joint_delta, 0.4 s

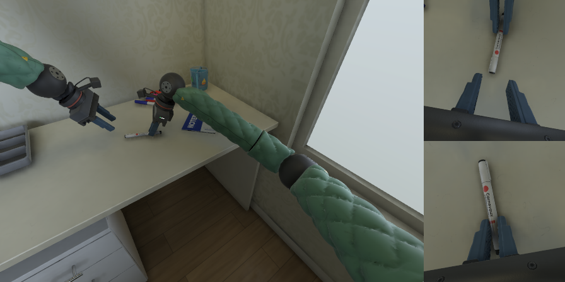R joints 63 -2 -61 84 -105 89 -36, 699 348 16, -19 47 -87, 93 37 0, 12. L joints -15 139 -15 124 -13 18 -92, 633 458 90, 37 -35 -86, -90 -35 -24, 37. Torso joints 459. Camera 144 19 477, 75 12 -65, 16 -99 0

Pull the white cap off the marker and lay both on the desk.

R520508504535485492513488 L499501501501500499501500
